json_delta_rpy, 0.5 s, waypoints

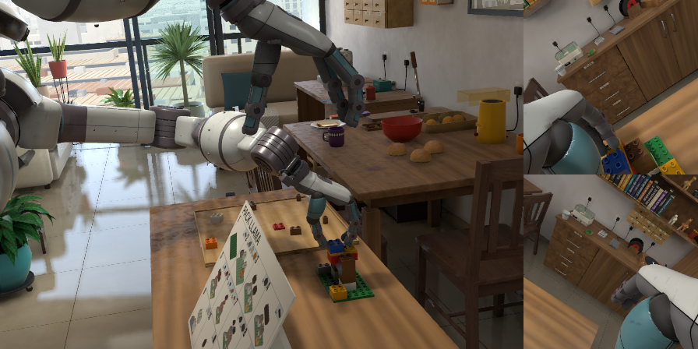R 602 -348 503, 0 0 -100, 100 0 0, 119, tips 21 -14 152, 30 130 154, 6 130 155. L 775 56 120, 3 -1 -100, -100 3 -3, 36, tips 22 -30 153, 33 -86 155, 9 -86 154. Base. Camera 391 -1149 684, 17 94 -30, 98 -21 -7

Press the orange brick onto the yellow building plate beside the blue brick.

{"right": {"position": {"x": -0.2, "y": 0.0, "z": -0.1}, "thumb": {"thumb_x": -0.1, "thumb_y": 0.0, "thumb_z": 0.0}}, "left": {"position": {"x": -37.6, "y": 46.0, "z": 47.0}, "rotation": {"roll": 0.2, "pitch": 0.1, "yaw": -14.7}, "grip": 0.38, "thumb": {"thumb_x": -0.9, "thumb_y": 5.6, "thumb_z": 0.0}, "index": {"index_x": -0.1, "index_y": -5.5, "index_z": 0.0}, "middle": {"middle_x": 0.1, "middle_y": -5.5, "middle_z": 0.1}}, "base": {"forward": 0.0, "left": -0.1, "turn_left": 0.0}}
